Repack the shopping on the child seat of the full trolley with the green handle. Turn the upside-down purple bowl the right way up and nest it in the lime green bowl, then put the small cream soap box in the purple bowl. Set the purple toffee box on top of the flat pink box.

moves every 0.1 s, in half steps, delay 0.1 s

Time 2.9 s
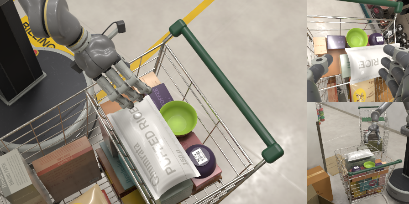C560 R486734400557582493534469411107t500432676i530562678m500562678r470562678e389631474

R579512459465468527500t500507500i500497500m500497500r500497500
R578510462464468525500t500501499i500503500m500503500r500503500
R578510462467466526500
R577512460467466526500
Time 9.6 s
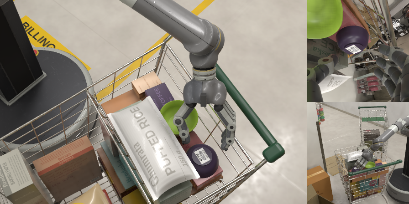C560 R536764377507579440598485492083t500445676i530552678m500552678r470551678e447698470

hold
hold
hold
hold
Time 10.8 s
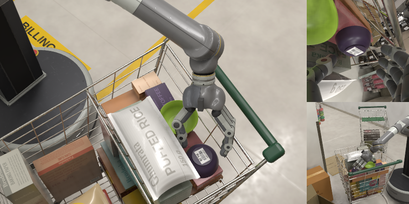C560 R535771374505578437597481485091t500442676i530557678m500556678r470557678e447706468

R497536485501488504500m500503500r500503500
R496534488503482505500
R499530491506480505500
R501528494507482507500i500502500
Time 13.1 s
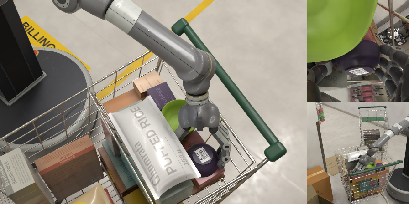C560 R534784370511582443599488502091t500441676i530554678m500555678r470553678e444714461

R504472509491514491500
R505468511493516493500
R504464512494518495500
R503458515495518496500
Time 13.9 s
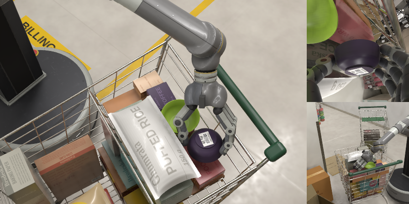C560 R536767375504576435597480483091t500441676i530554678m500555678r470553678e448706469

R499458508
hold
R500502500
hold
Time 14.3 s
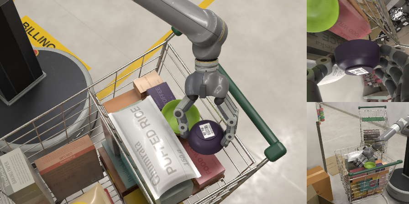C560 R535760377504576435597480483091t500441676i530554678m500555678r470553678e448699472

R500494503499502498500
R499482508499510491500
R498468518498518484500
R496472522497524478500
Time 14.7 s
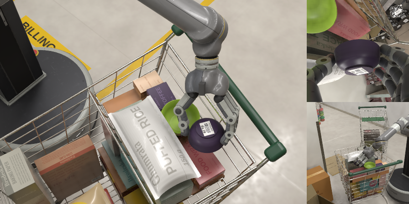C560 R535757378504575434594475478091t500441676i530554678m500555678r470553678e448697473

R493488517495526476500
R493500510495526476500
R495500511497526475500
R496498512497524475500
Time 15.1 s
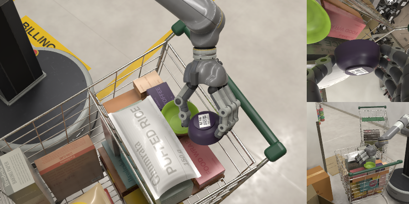C560 R534755381505572431582458461091t500441676i530554678m500555678r470553678e448689480

R495498511495524476500
R494500512495526476500
R494500512495526476500
R496498512495526476500
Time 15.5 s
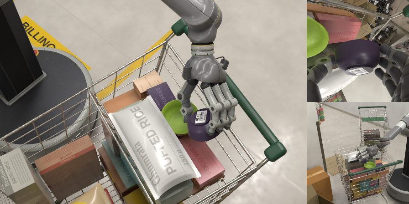C560 R533754384505569428563442448091t500441676i530554678m500555678r470553678e449686486

R495498511495526476500
R495500511495524476500
R494500512495524476500
R495498513495526476500
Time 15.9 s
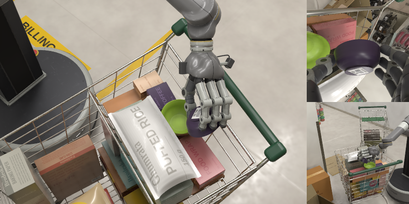C560 R532754386503566425540431440091t500441676i530554678m500555678r470553678e450686492

R496500512495526476500
R496500512495526476500
R495498511495526476500
R495498511494524475500
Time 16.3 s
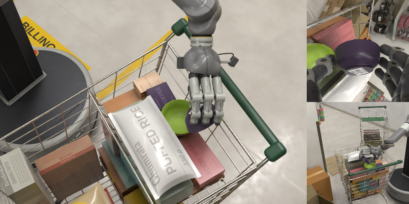C560 R531754389500564423513423437091t500441676i530554678m500555678r470553678e452687497

R495500511494524475500
R496500512495526476500
R495498511497526475500
R495498511497526475500
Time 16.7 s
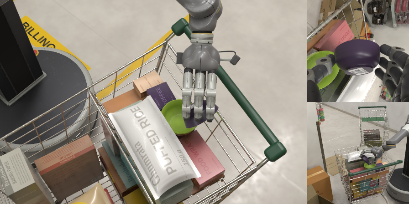C560 R530754392497561421485422440091t500441676i530554678m500555678r470553678e453690501

R495498511495526476500
R495500511495524476500
R495500511495524476500
R495498511495526476500
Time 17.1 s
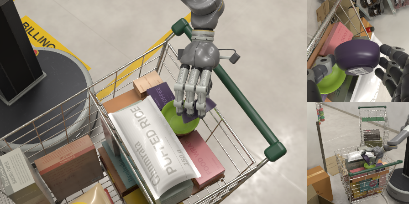C560 R529753394493560420459425448091t500441676i530554678m500555678r470553678e454692504

R496498512495526476500
R495500511495526476500
R495498511495526476500
R495498511495524476500
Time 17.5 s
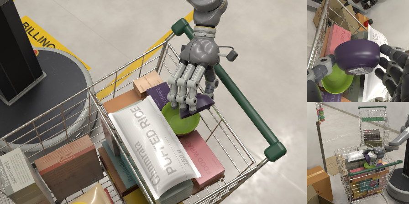C560 R528753397488559420436434461091t500441676i530554678m500555678r470553678e455695505

R495500511497524475500
R495498511497526475500
R495498511495526476500
R497500510495526476500
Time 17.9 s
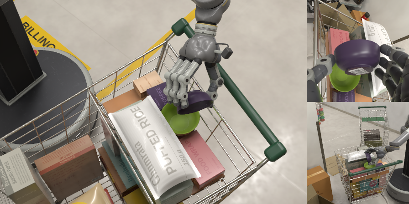C560 R527753399484560421418448477091t500441676i530554678m500555678r470553678e455697506

R497498510495526476500
R494498509497524475500
R494498509497524475500
R495498511495526476500
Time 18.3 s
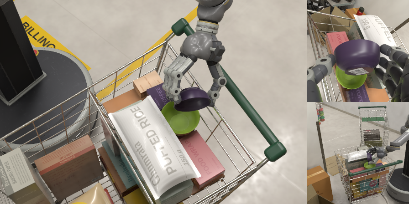C560 R526753401480561423406465496091t500441676i530554678m500555678r470553678e456700505

R496498512495526476500
R495498511495526476500
R495498511497524478500
R496500505498514487500
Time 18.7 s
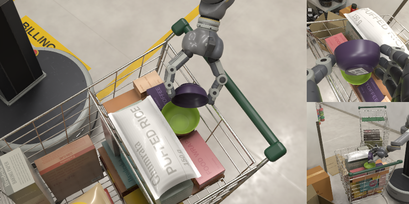C560 R525752404476563426403485519091t500441676i530554678m500555678r470553678e456701504

hold
hold
R498518497500492503500
R500538493495486503500
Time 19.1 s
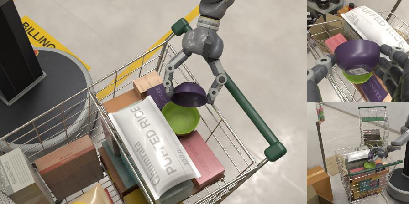C560 R525753404477563426403487520091t500441676i530554678m500555678r470553678e456701504

R500542493495486503500
R501540492497490502500
R501534492
R500530493
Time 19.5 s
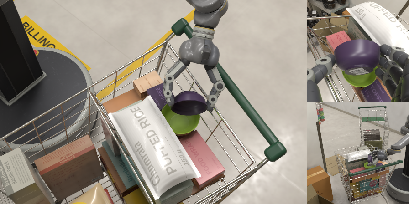C560 R525762402482560422402485512091t500441676i530554678m500555678r470553678e456703510

R501524494
R502518496
R500510497
hold
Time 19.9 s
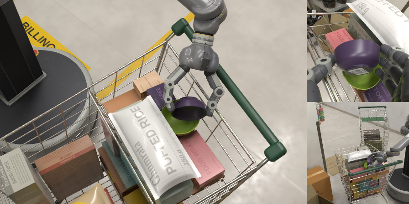C560 R525767401482560422402485512091t500441676i530554678m500555678r470553678e457707508

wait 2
Rr500499500
Rt500501500i500499500m500499500
R500500500t500499500i500501500m500501500r500501500
Rt500498500i500502500m500502500r500503500
Rt500496500i500504500m500504500r500505500
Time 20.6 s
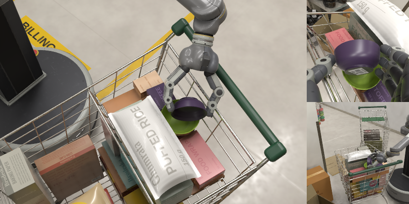C560 R525767401482560422402485512093t500440676i530555678m500556678r470552678e457707508

Rt500497500r500504500
Ri500503500r500503500
Rt500501500i500502500r500504500
Rt500498500i500504500m500503500r500506500
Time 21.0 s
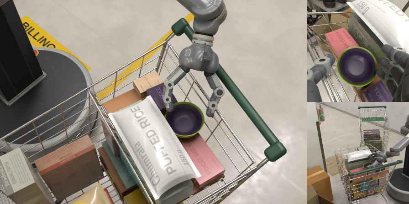C560 R525767401482560422402485512098t500437676i530558678m500559678r470557678e457707508

Rr500505500
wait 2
Rt500498500i500502500m500502500r500501500
Rt500499500
Rm500501500r500501500
hold
R500498500
R498490504
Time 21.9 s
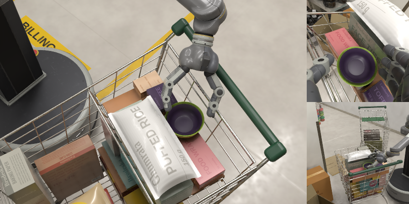C560 R525767401482560422402485512104t500435676i530563678m500563678r470562678e457707508

R496480508
R495472513
R495466513
R493460515
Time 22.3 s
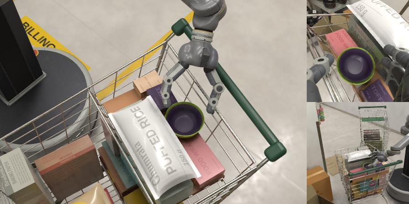C560 R525763403482560422402485511104t500435676i530563678m500563678r470562678e456704511

R492460516
R495474511
hold
R499500498
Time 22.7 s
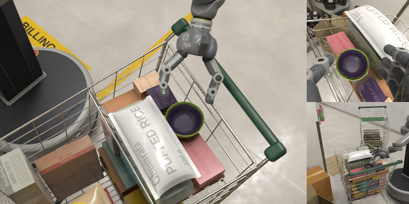C560 R523756406482560422402486511104t500435676i530563678m500563678r470562678e455699515

hold
R498498501501496502500t500503500i500496500m500496500r500497500
R498498511507476510500i500499500m500499500r500499500
R495498521514454517500t500503500i500497500m500497500r500497500
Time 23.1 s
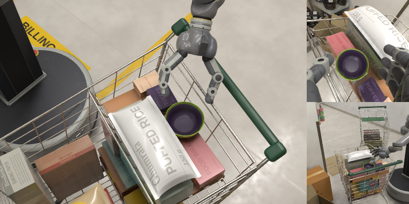C560 R523755406483560422402485510103t500436676i530563678m500562678r470562678e455698515

R494496529519442521500i500499500m500499500r500499500
R494498529519438523500i500498500m500498500r500498500
R493500525519438523500i500499500m500499500r500499500
R491500526519440523500i500499500m500499500
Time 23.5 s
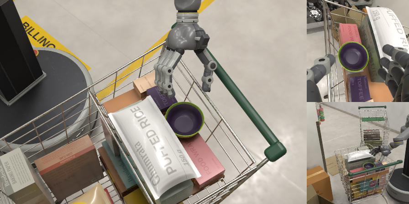C560 R523755411504568427410470468099t500438676i530560678m500560678r470560678e448678523

R490498524517440525500t500502500i500499500m500499500r500499500
R489500522517440525500t500501500
R489500522513440525500
R488500521508440526500
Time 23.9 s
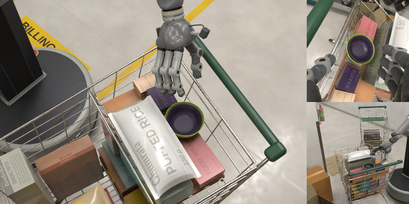C560 R521756417521579443442462428097t500439676i530559678m500559678r470559678e438658513

R487502519504438527500
R484504516497438527500
R480506517494440526500
R482504520493440525500
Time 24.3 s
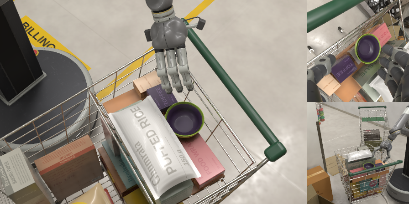C560 R518757422528585455491456411097t500439676i530559678m500559678r470559678e429648501

R483504517491440526500
R482506515492440527500
R483506517492440527500
R483506517491440526500
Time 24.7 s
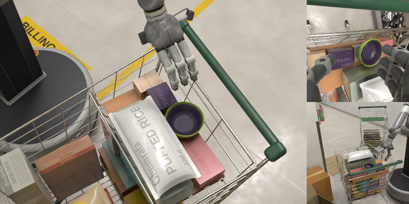C560 R515758426530588463541453422097t500439676i530559678m500559678r470559678e422643493

R480506517491438526500
R479506515492438527500
R476508515494440526500
R475510513496440525500
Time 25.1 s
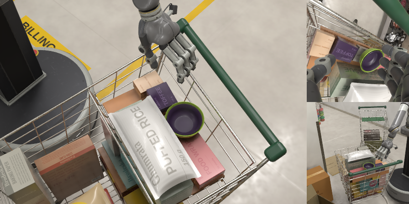C560 R510759430528591470581461455097t500439676i530559678m500559678r470559678e417641487

R474508511497438524500
R473508510500438524500
R471510511507438524500
R471512508512438524500
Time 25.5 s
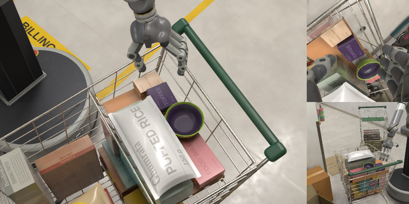C560 R503761434521596481598480506097t500439676i530559678m500559678r470559678e412641476

R470512506516438523500
R470512506515442521500
R481508504510462515500
hold
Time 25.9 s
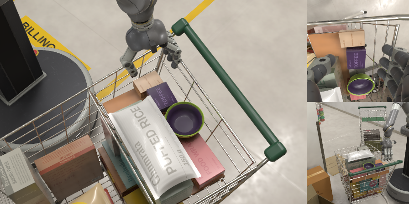C560 R497764436510599497588492548097t500439676i530559678m500559678r470559678e410645466

hold
hold
R500526503506500498500
R496554505509500496500
